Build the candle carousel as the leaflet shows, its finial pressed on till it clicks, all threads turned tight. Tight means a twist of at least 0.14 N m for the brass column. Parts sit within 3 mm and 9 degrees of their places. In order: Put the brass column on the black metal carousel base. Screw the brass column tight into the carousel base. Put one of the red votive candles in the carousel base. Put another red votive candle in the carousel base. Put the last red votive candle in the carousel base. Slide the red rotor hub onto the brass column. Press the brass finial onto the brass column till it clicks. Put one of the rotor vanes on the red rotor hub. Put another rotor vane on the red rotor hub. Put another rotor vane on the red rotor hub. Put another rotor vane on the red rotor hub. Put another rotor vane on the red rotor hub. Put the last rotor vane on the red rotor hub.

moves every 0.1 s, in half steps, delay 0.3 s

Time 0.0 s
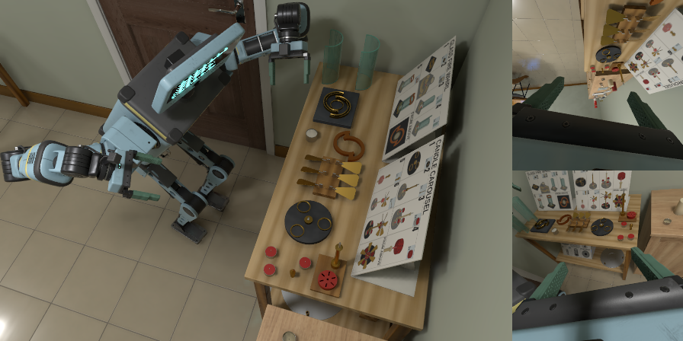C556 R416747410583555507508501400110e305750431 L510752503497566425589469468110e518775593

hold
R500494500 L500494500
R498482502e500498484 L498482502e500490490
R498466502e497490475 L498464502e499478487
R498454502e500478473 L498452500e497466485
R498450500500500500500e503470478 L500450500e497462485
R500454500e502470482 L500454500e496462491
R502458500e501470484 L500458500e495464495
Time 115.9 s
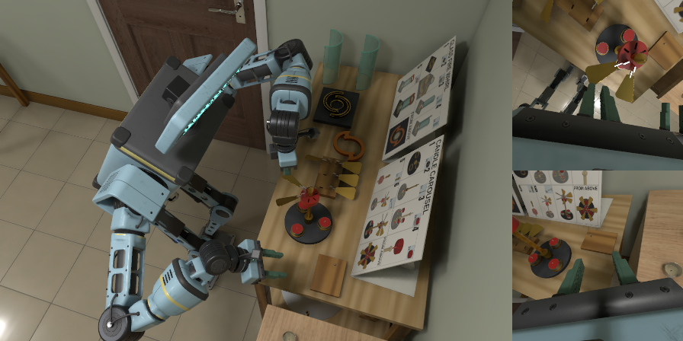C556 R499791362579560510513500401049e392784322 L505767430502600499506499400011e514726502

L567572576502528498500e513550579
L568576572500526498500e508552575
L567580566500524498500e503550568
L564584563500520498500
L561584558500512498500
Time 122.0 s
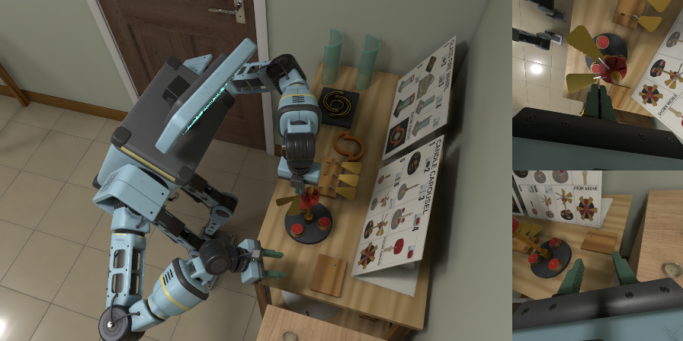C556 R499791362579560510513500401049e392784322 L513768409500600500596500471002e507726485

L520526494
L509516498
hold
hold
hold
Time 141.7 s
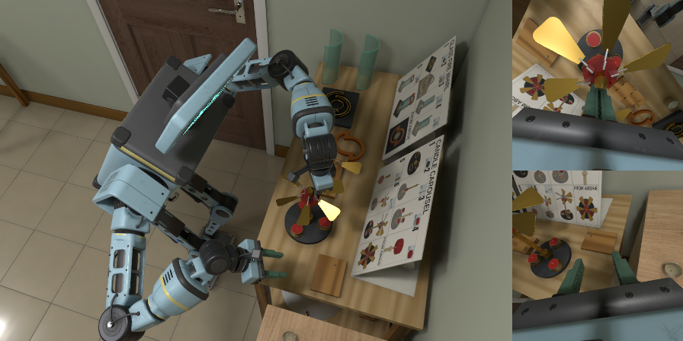C556 R499791362579560510513500401049e392784322 L527778414501600500479500598002e509725489

L500500500
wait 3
L500500500500500500510
L500500500500500500509
hold
hold
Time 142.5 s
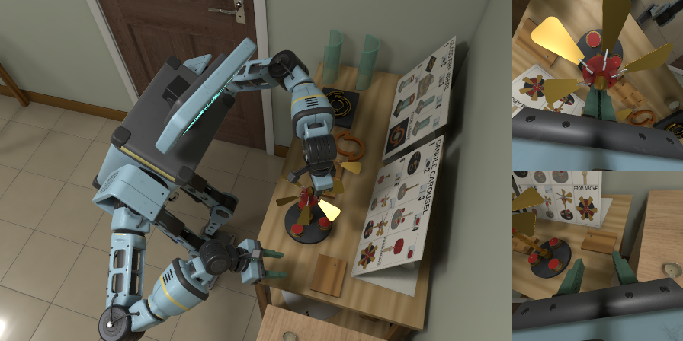C556 R499791362579560510513500401049e392784322 L527778414501600500479500598002e509725489

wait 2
L500474500
L502450502500502500500
L508444518500504500500
L519460543500508502500
L535494573500516502500
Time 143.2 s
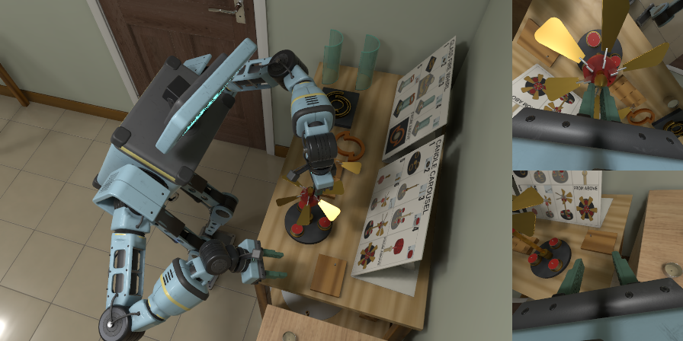C556 R499791362579560510513500401049e392784322 L527774414501600500480500598011e509725489

L545532594500524502500
L548560601501526504500
L544574598501528504500
L543582595501528504500e526540588
L541586593502528502503e519540580
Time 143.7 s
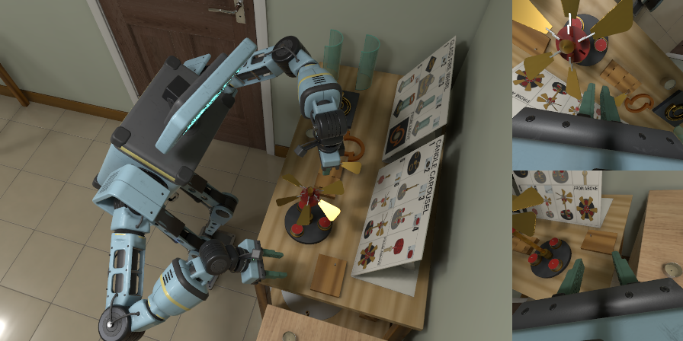C556 R499791362579560510513500401049e392784322 L535773431500600499494501600011e512723502

L540590589502528502500
L539592584501528504500
L534590577501524504500
L529586566502518502500
L518568541500510500500
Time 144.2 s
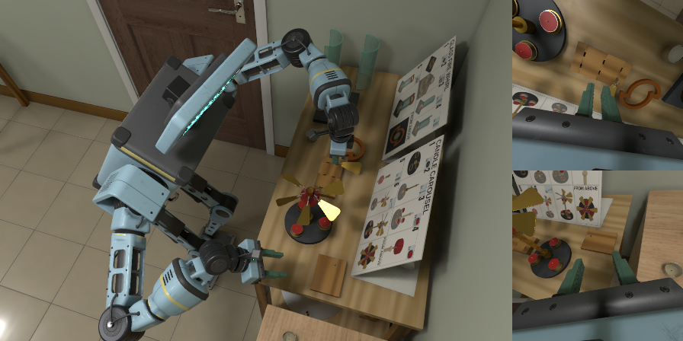C556 R499791362579560510513500401049e392784322 L546795456496600501520500598014e519734525

L510550519500504500500
L503526507
hold
hold
hold
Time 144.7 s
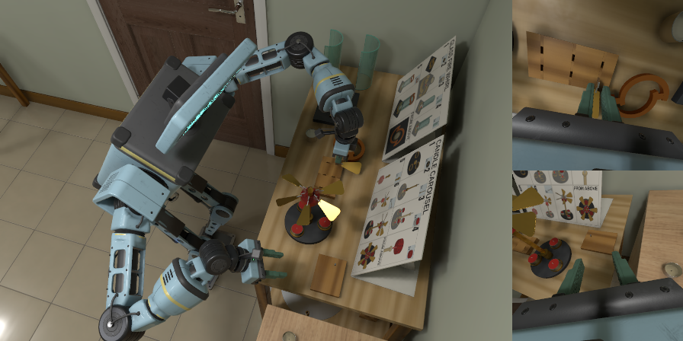C556 R499791362579560510513500401049e392784322 L552814468495600502531500595014e521746535

L500514498
L502526498500502500500
L502528500e503508495
L500520500e500502500
L500510500
hold
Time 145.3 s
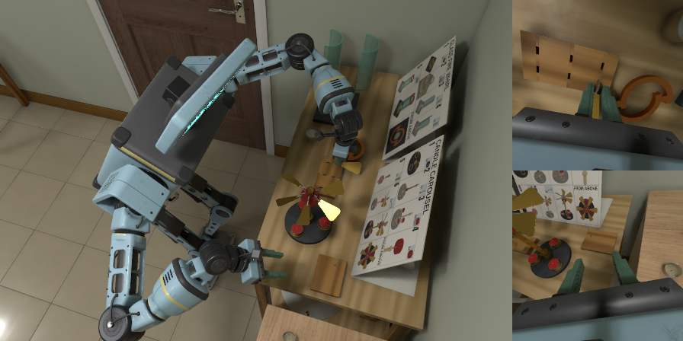C556 R499791362579560510513500401049e392784322 L552817468495600502532500595014e522748535

hold
L500500498498500500486
hold
hold
hold
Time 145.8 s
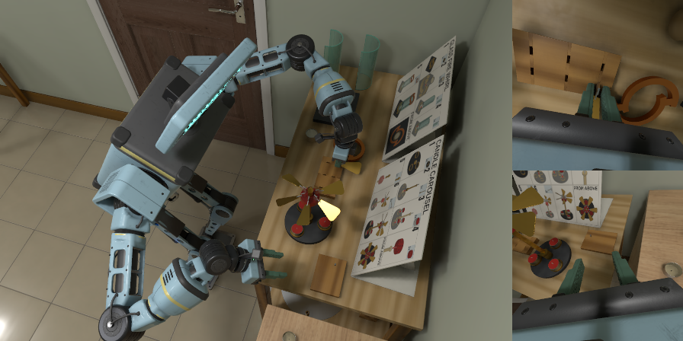C556 R499791362579560510513500401049e392784322 L552819468495600502532500595014e522748534

L500500502500500498500
L498496502498500491500
L498490502495500485500
L498476500497500487500
L500468500
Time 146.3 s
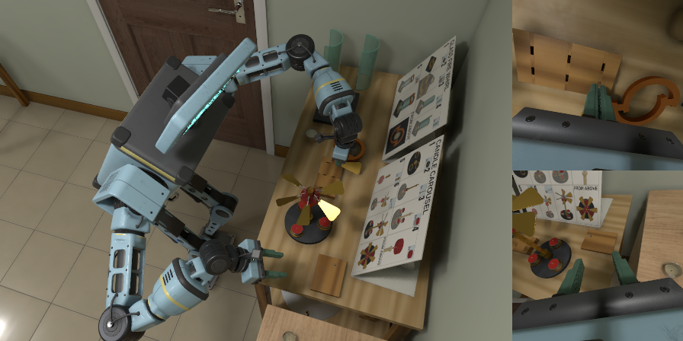C556 R499791362579560510513500401049e392784322 L552819468496600501532500595002e522748535

L500476500
hold
hold
hold
L496476489500494500500
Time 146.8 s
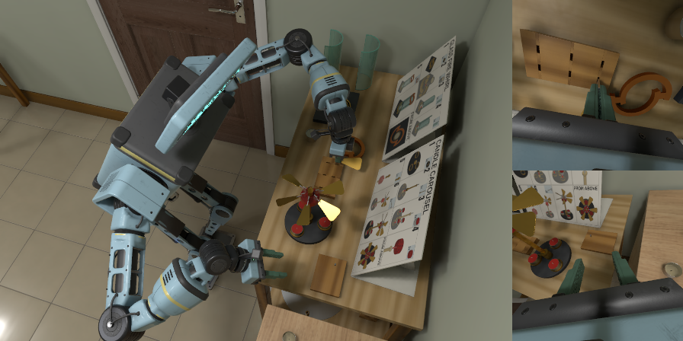C556 R499791362579560510513500401049e392784322 L551814468504600499532500595002e520745538

L491448476500482500500
L481424455500458500500
L473414437500434502500e494448445
L469410426500420502500e489438430
L466412421500416502500
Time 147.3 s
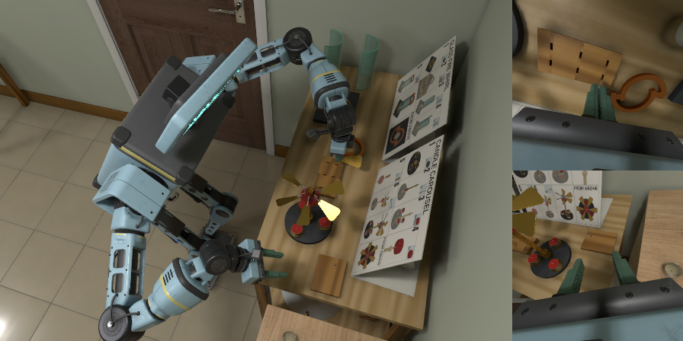C556 R499791362579560510513500401049e392784322 L550807465503600499522500597002e520742536

L465416419500414502500
L464422414500414502500
L462426410500414502500
L461432407500414500500
L460444409498422500500
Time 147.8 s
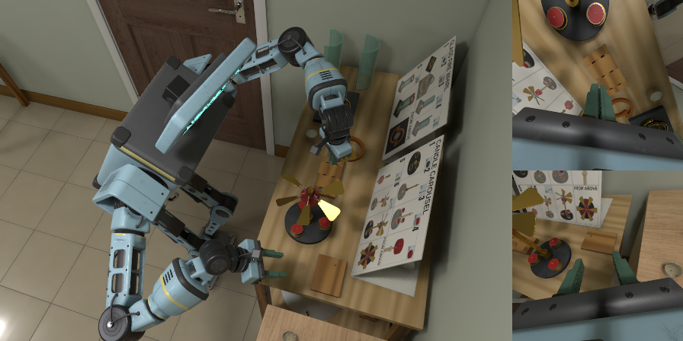C556 R499791362579560510513500401049e392784322 L541784444501600501450500587002e517728519

L464456414498436500500
L472474432500458500500
L480488453500480500500
L491496476
hold
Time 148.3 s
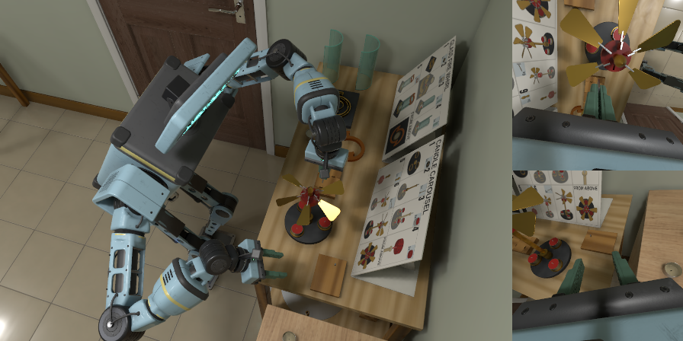C556 R499791362579560510513500401049e392784322 L531768421500600501407500536002e508720495

hold
hold
L482512508498498500500
L464524515498496500500e502482535
L468530515498496500500
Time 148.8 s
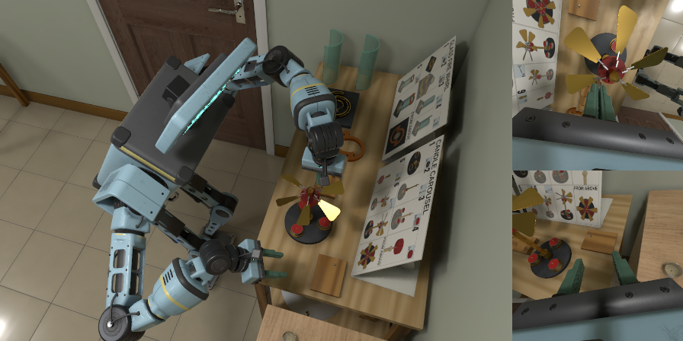C556 R499791362579560510513500401049e392784322 L529767416500600501405500531002e505720488

L479538510500498502500
L493522503
hold
hold
hold
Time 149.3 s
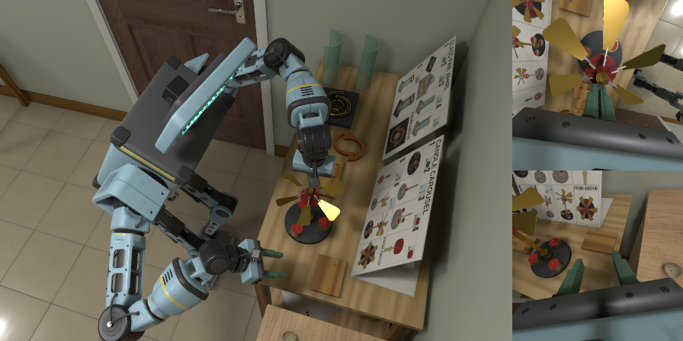C556 R499791362579560510513500401049e392784322 L523774419500600499404500529002e506718494

L500500500
L500504500
L500506500
L500510500
L500510500
L500510500
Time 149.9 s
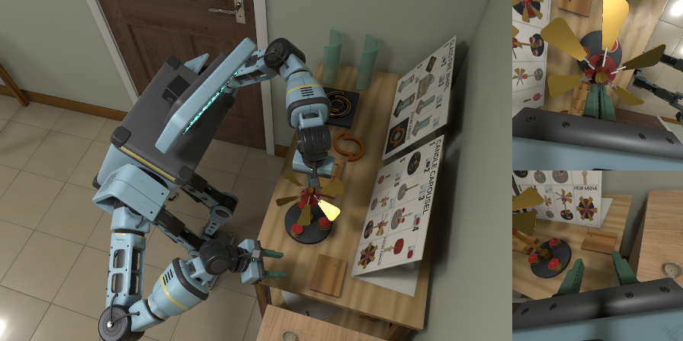C556 R499791362579560510513500401049e392784322 L523774419500600499404500529002e506718494

L500510500
L500512500
L500510500
L500508500
hold
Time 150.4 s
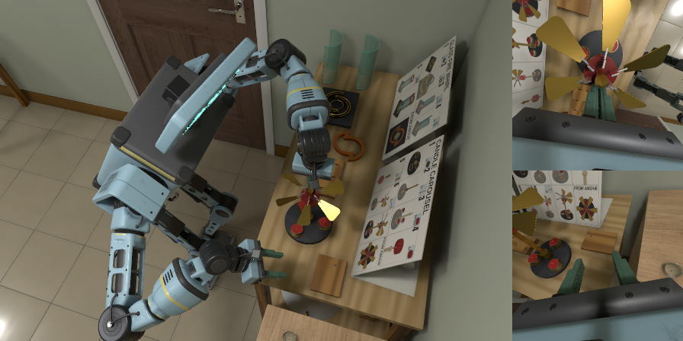C556 R499791362579560510513500401049e392784322 L523777419500600499404500529002e507719494

hold
hold
L500502500
L500502500500500500510
L500502500500500500509
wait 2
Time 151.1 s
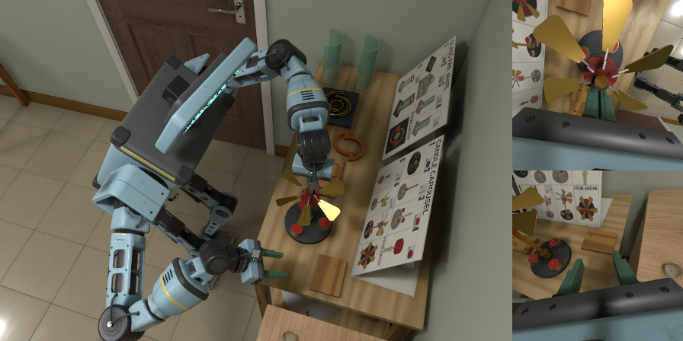C556 R499791362579560510513500401049e392784322 L523778419500600499404500529002e507719495

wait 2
L502474502
L500448508500506500509
L496436538500524500500
L490442572502548500514e511488570
L488460602502570500500e529512601
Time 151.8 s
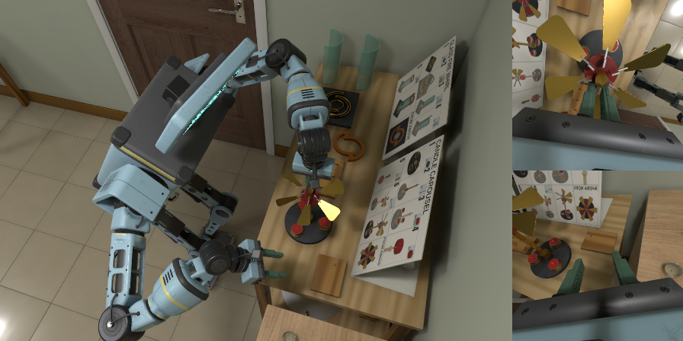C556 R499791362579560510513500401049e392784322 L523775419500600499404500529013e507719495

L488484618502584500513e534528618
L489500627502590500500e524528626
L487508626502590500512e512530623
L486510622502586502500e503534617
L488512612502576502500
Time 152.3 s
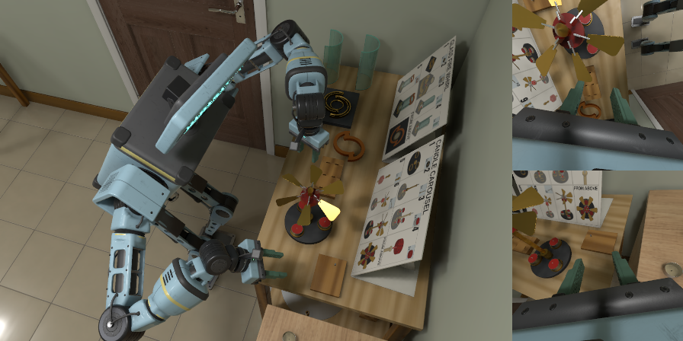C556 R499791362579560510513500401049e392784322 L520764442500600500435500576047e511718515

L491508586502550500500
L493506558502524500500
L496502528
L498502508500502500500
hold
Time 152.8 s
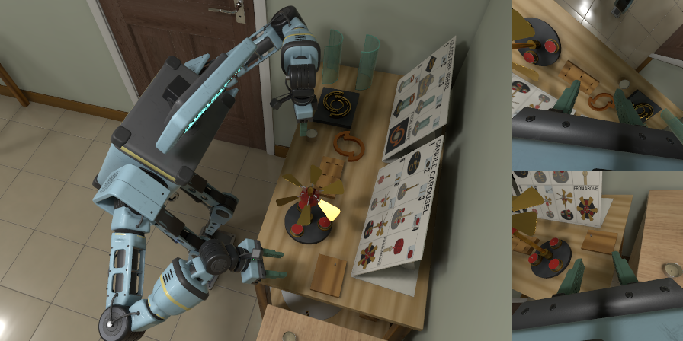C556 R499791362579560510513500401049e392784322 L518767470501600500492500600059e512727544

hold
hold
hold
hold
hold
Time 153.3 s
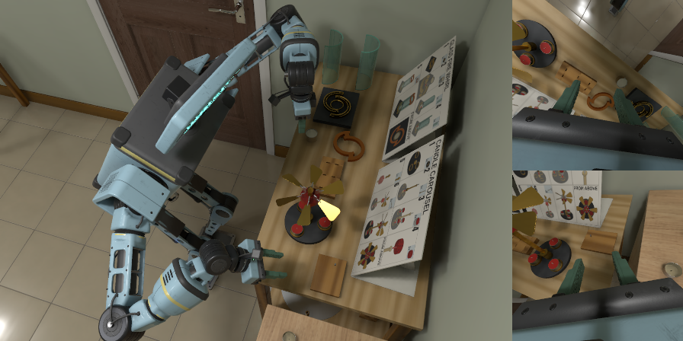C556 R499791362579560510513500401049e392784322 L517767473501600500494500600059e511728547

hold
hold
hold
hold
hold
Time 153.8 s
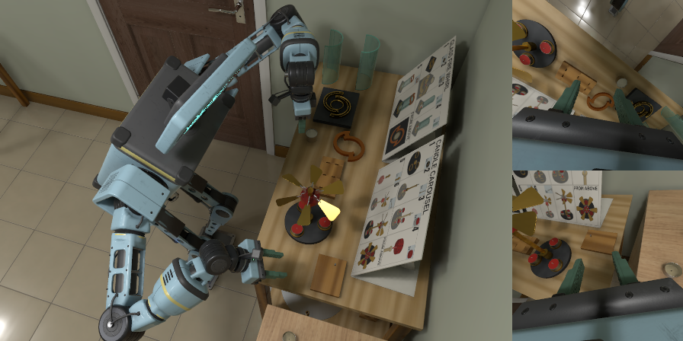C556 R499791362579560510513500401049e392784322 L517767472501600500494500600059e511728547

done
